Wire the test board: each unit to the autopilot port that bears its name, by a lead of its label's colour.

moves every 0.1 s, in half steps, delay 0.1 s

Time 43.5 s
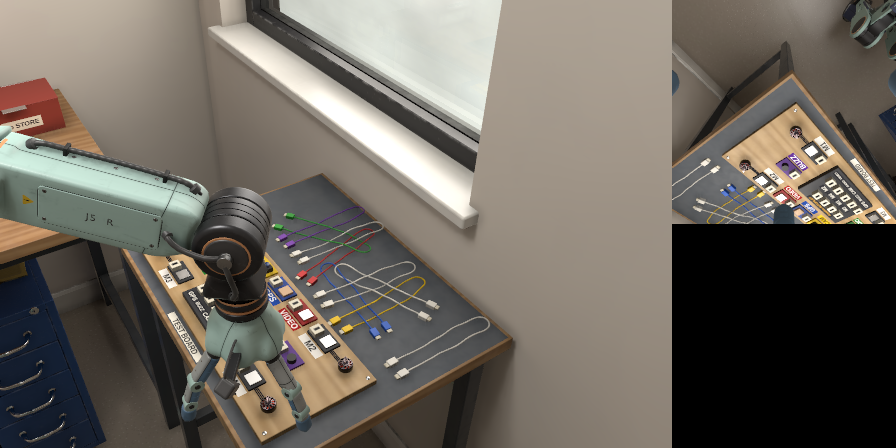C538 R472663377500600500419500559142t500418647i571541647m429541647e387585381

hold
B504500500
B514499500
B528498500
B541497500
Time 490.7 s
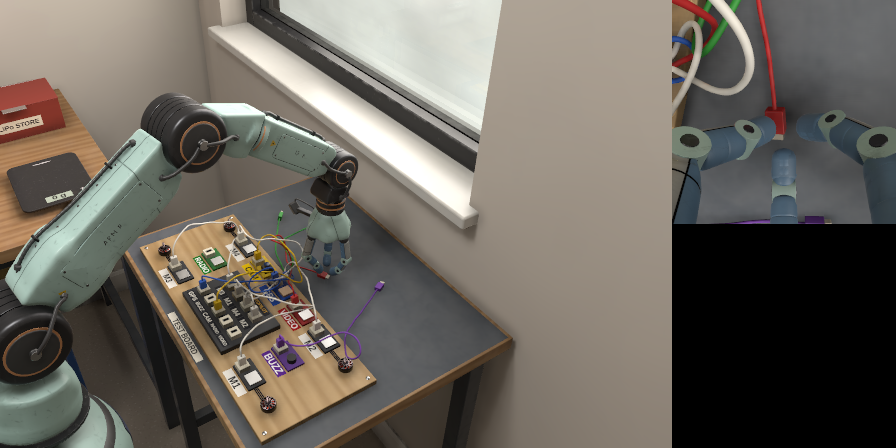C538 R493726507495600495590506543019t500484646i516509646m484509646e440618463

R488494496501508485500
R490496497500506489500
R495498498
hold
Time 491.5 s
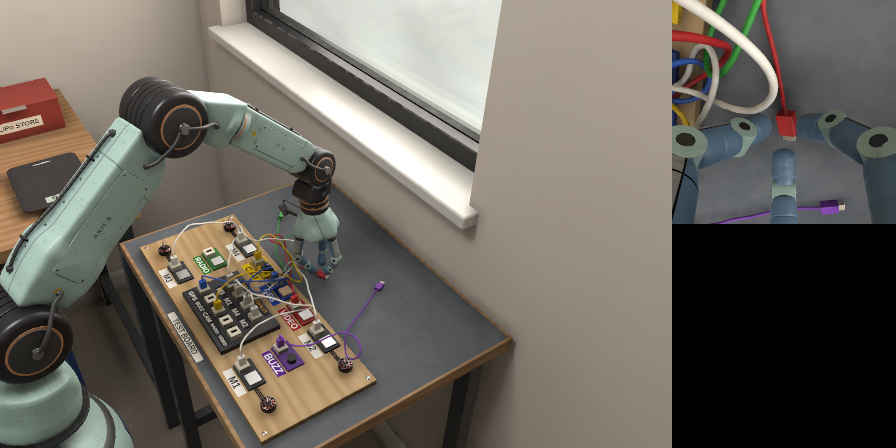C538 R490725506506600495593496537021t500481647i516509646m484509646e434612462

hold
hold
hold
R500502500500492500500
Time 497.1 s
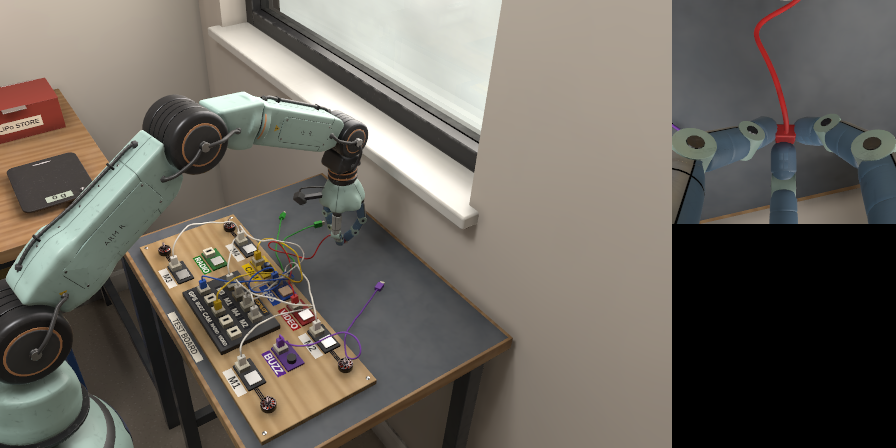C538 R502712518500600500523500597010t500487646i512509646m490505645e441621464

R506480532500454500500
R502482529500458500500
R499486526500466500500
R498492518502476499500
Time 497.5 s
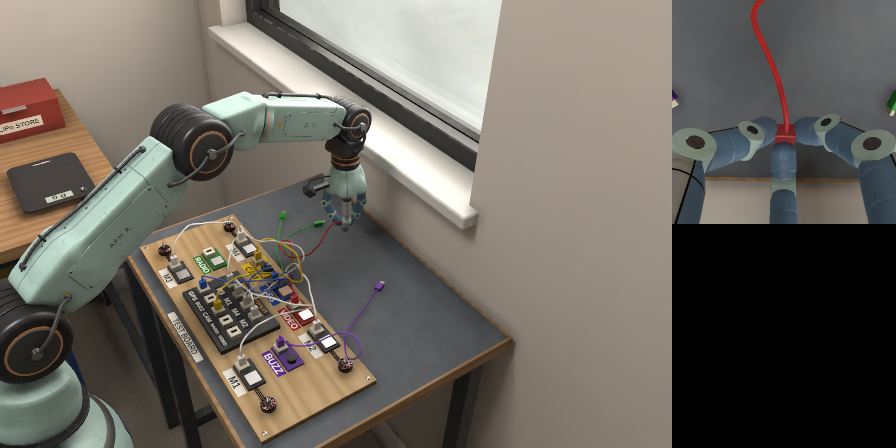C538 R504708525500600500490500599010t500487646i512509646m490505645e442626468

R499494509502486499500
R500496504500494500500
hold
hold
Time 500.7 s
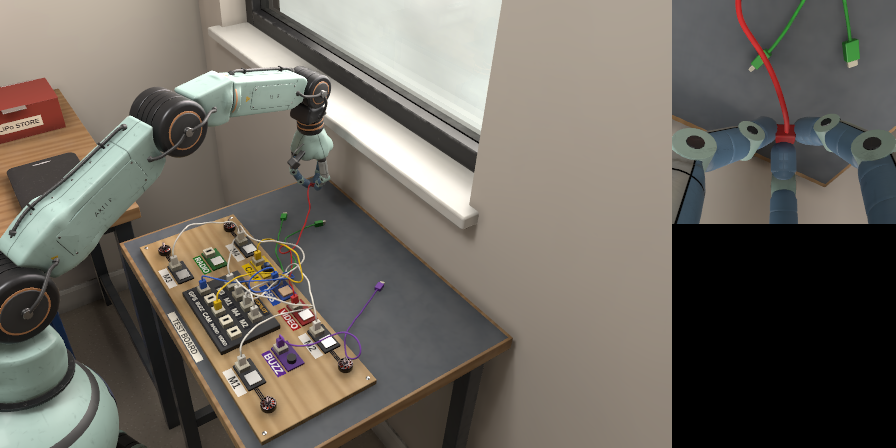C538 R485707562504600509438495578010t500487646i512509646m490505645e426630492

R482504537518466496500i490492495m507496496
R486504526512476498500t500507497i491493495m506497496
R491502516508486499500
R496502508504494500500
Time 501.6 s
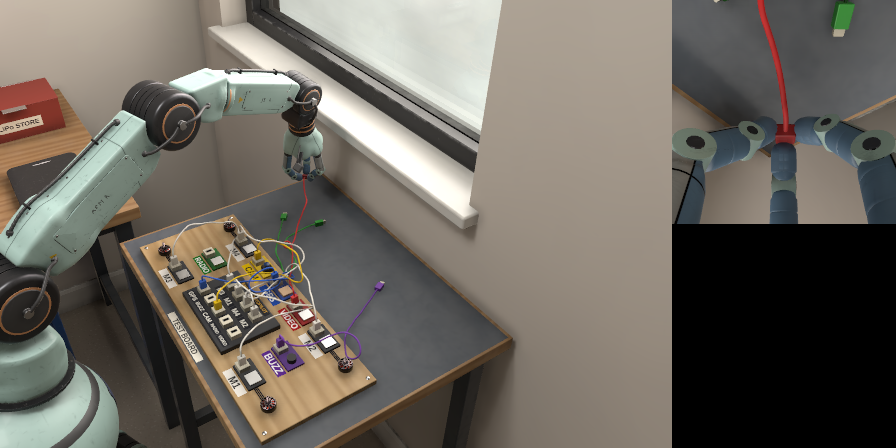C538 R481708571502597524418488556010t500487646i512509646m490505645e424627492

R491526499492498501500
R485542501487498500500
R483552500485496501500
R487552499487496500500
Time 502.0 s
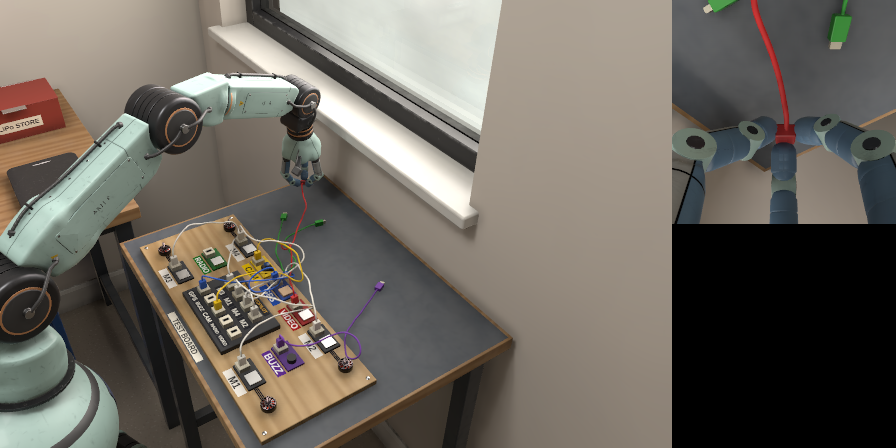C538 R479714571501598519417490555010t500487646i512509646m490505645e424631494

R492548496489498500500
R496536495492498501500
R499522492
R500516487
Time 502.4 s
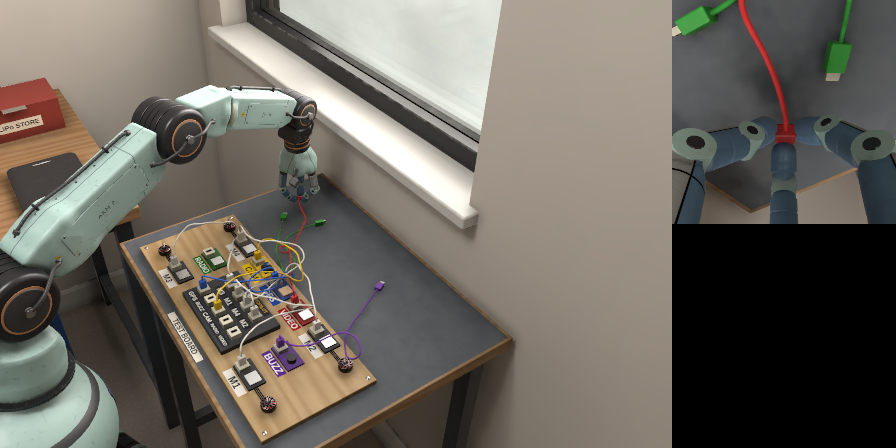C538 R477724570500599511416494554010t500487646i512509646m490505645e425638498

R499514485
R499512485
R500512487
R500508489
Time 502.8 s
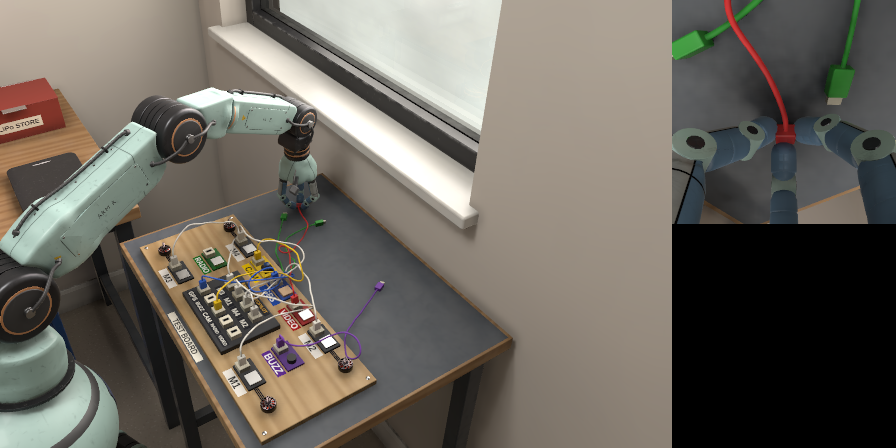C538 R476727567500599510416494554010t500487646i512509646m490505645e425636497

R499506492
hold
hold
hold
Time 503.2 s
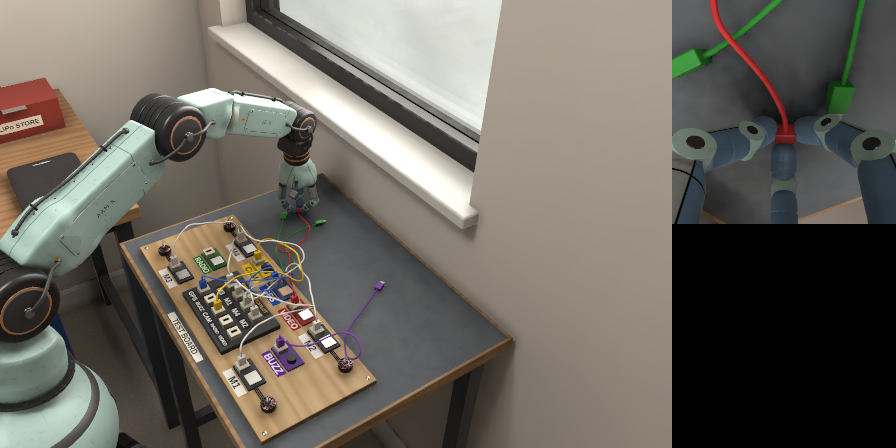C538 R476728565500599510416494554010t500487646i512509646m490505645e425635496

hold
hold
hold
Rt500505498i493495497m504498499
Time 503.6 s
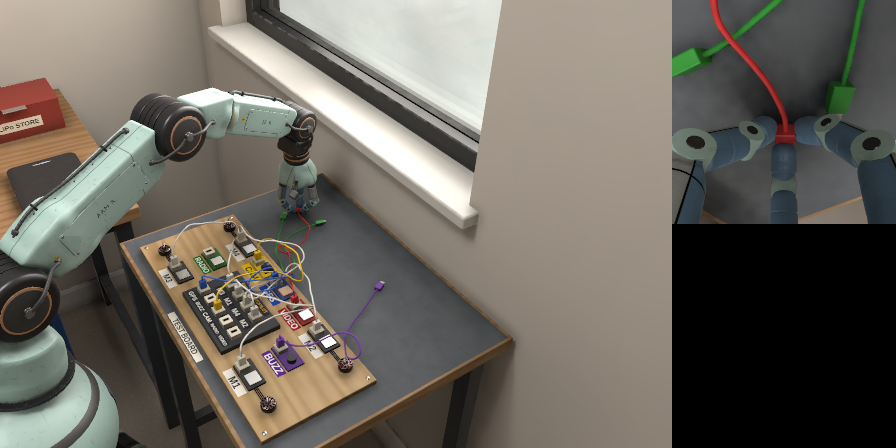C538 R476728565500599510416494554010t500487646i512509646m490505645e425635496

Rt500501499i498499499m501499499
Rt500498500i501501500m499501500
Rt500497500i503502500m497502500
Rm497502500
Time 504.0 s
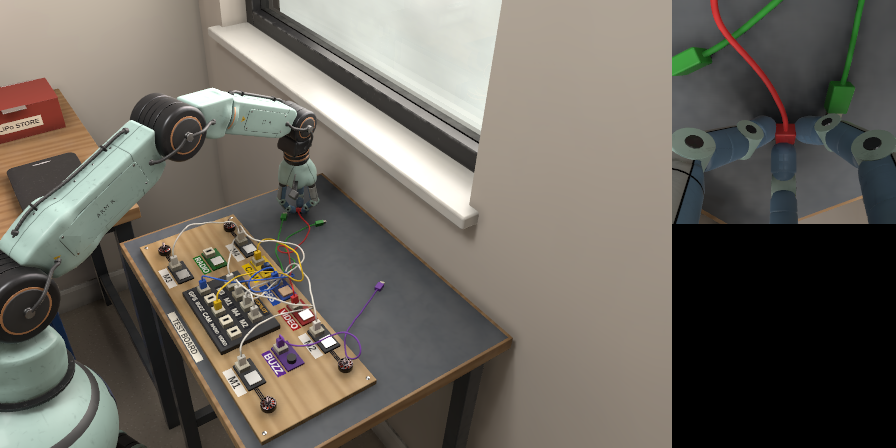C538 R476728566500599510416494554012t500485647i513510647m490505645e425635496

hold
Rt500498500i501499500m498501501
Rm497501501
Rm497502501
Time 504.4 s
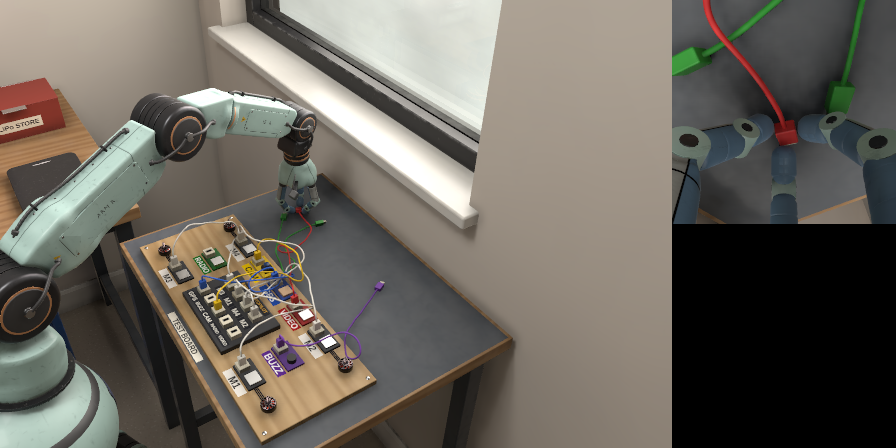C538 R476729566500599510416494554018t500483647i515511647m487507645e425635496

hold
R502496499m499501501
R502490499
R500482500
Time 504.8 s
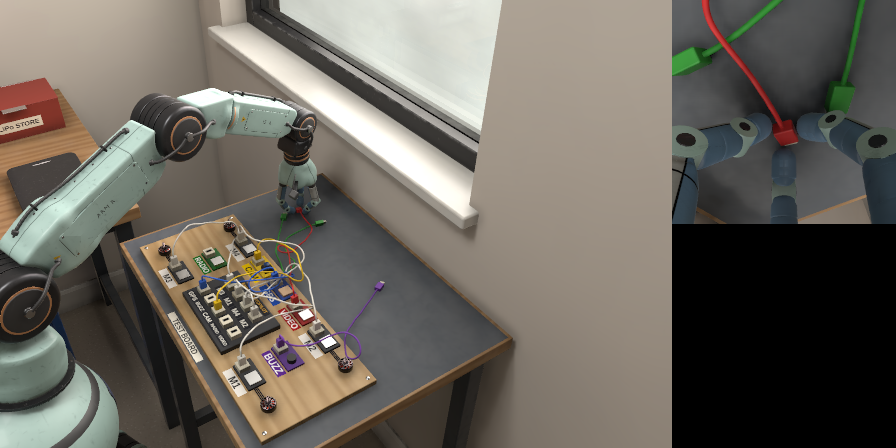C538 R476728565500599510416494554021t500482647i516510647m484509646e425635496

R500478504
R500480504
hold
R500498500
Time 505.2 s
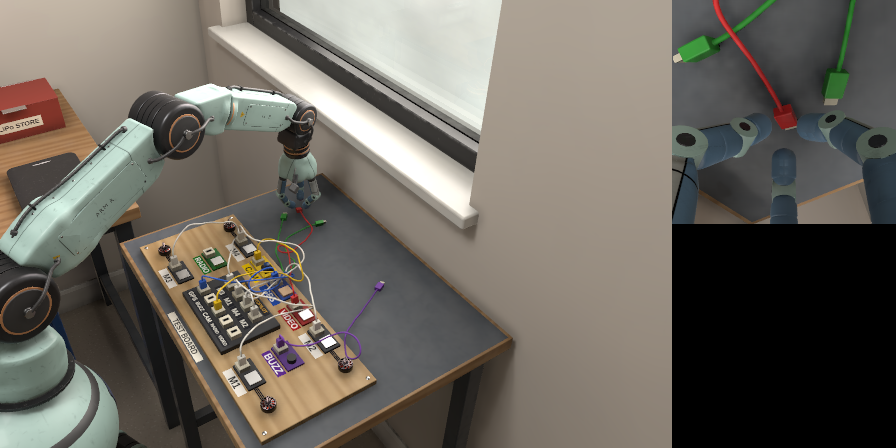C538 R477724566500599511416495554021t500482647i516510647m484509647e424633496

hold
hold
R492496495500502500500
R482494486499506498500
R470496477497510499500
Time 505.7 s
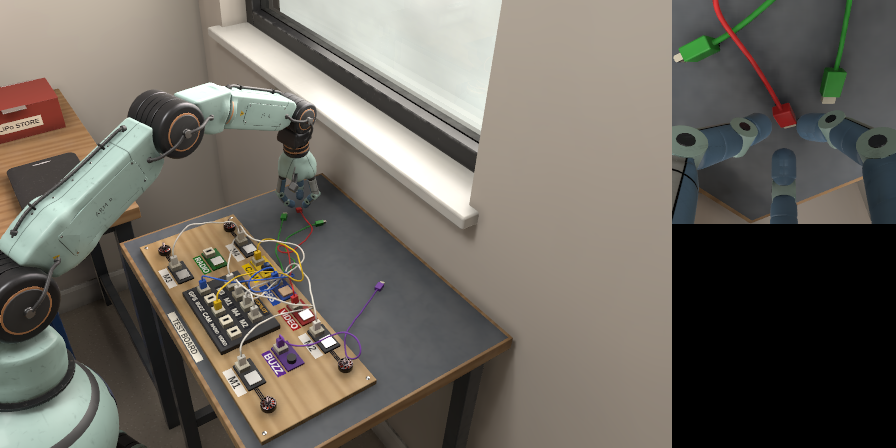C538 R476724566500599510416494554021t500482647i516510647m484509647e424632495

R463504471496510501500
R467508474496508501500
R478510481498506501500
R488506492
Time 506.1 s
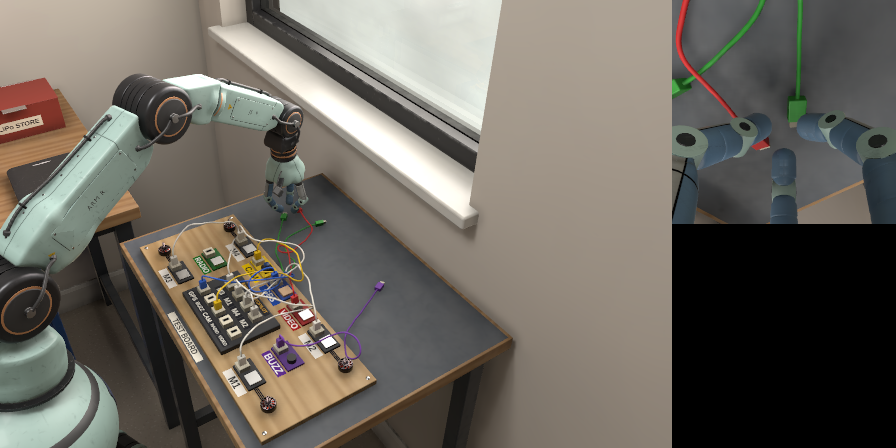C538 R469724560501600508420496560021t500482647i516510647m484509647e420624493

hold
R500500500
hold
hold
R500506496
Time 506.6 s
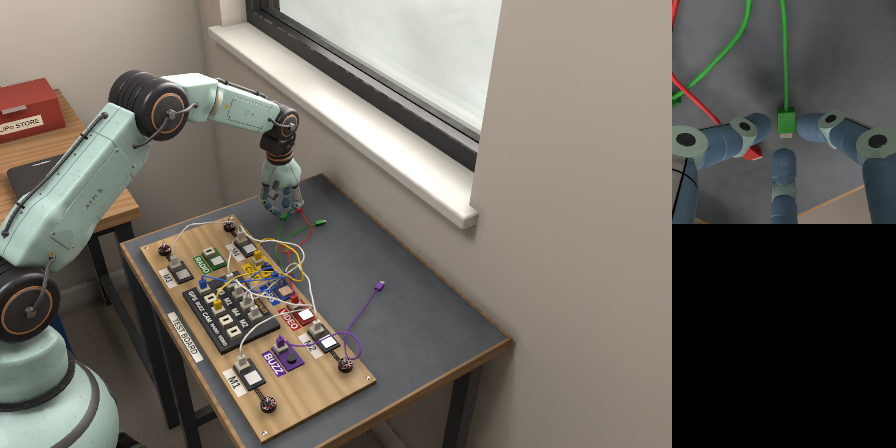C538 R468725559501600508421496561021t500482647i516510647m484509647e420623493

R499514492
R500518494
R499518498
R501512502
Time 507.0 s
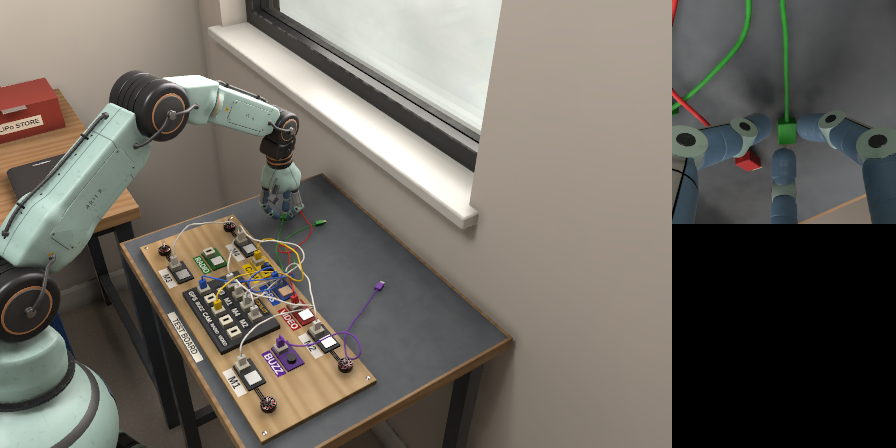C538 R468727558501600508421496561021t500482647i516510647m484509647e420623492

R500504506
R500504506
R501506504m499501501
R500506500
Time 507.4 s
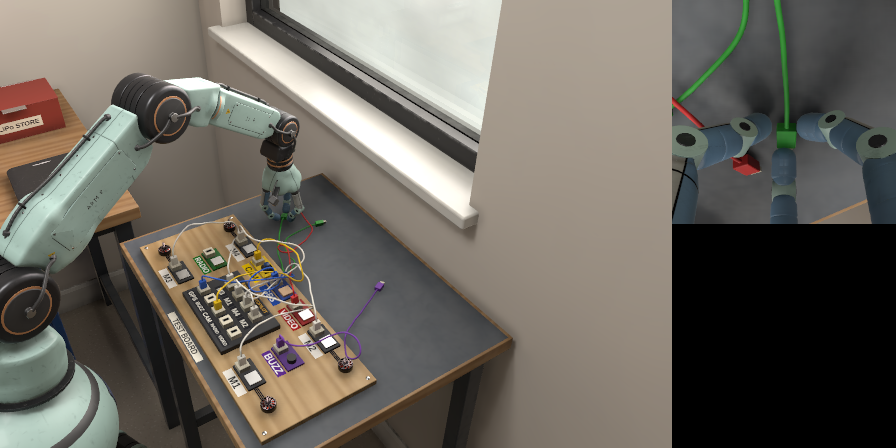C538 R468729559501600508421496561020t500482647i516510647m485509646e420624493

R499506496m498501501
hold
hold
hold
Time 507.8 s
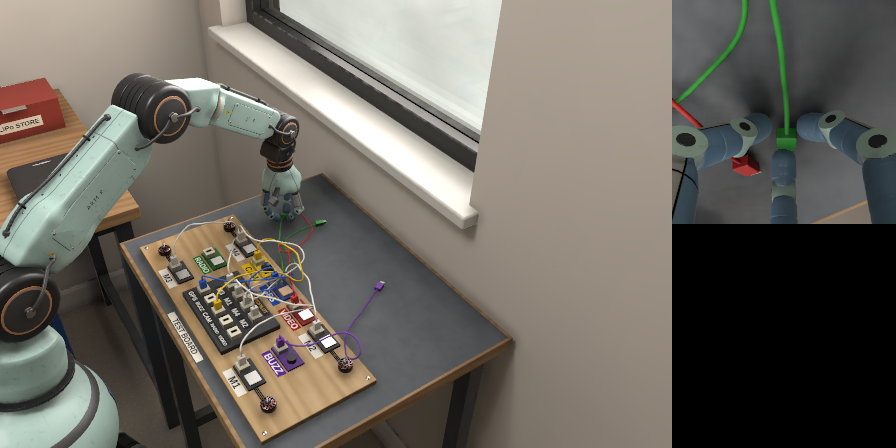C538 R468729558501600509421496561021t500482647i516510647m484509646e420624493

R500506500t500505500i496497500
R501506502
Rt500505500i499499500
R500504500i500500499
R500496500t500504498i493496497m506497498
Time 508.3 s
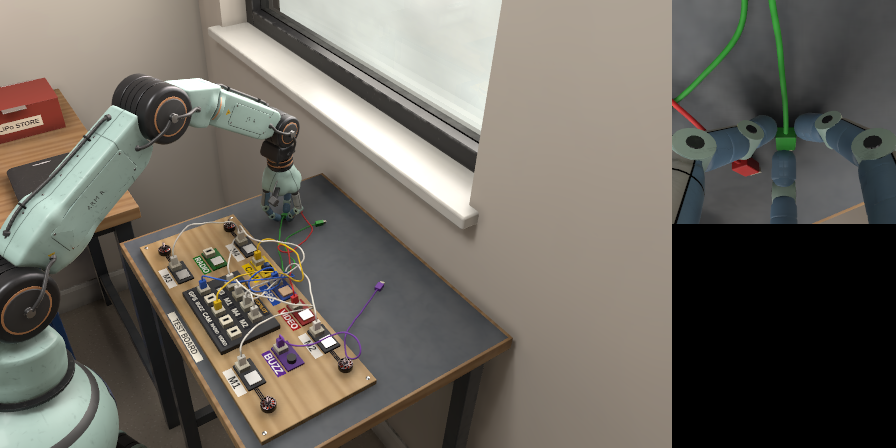C538 R468729559501600509421496561018t500486647i515509647m483510647e420625493

R500484500t500507496i488493494m512493494
R500474500t500510494i484490491m515491491
R500470500t500508495i488491493m508495495
R500476500t500507497i491493495m506497497
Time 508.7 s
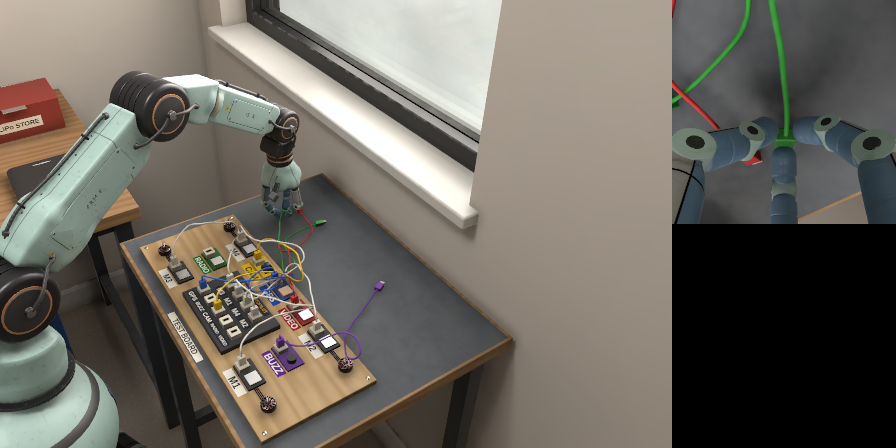C538 R468725559501600508421496561013t500487646i512508646m487507645e420623493

R500484500
R502492499i491492495
hold
R500500500t500508496i490492494
